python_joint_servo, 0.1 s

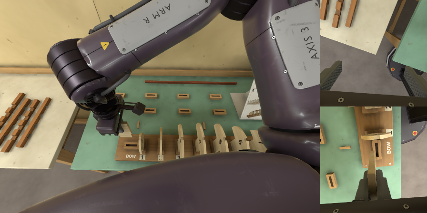R joints 121 0 -103 110 -67 24 127, 327 75 231, 0 0 -100, -96 27 0, 8. L joints -5 135 -5 100 -69 42 108, 407 485 330, 0 0 -100, 0 -100 0, 110. Torso joints 810. Base. Head -14 57. Camera 122 -14 647, 52 -14 -84, -25 -97 0
right.servo_j([2.115, 0.005, -1.797, 1.925, -1.166, 0.427, 2.220])
right.gripper.move(0.008)
left.servo_j([-0.087, 2.363, -0.089, 1.744, -1.198, 0.738, 1.889])
left.gripper.move(0.110)
torso.move(0.810)
base.move(0.000, 0.000, 0.000)
head.move(-0.250, 1.002)

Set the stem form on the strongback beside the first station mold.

right.servo_j([2.040, -0.030, -1.882, 1.929, -1.104, 0.323, 2.227])
right.gripper.move(0.000)
left.servo_j([-0.082, 2.363, -0.091, 1.747, -1.199, 0.737, 1.889])
head.move(-0.249, 1.001)
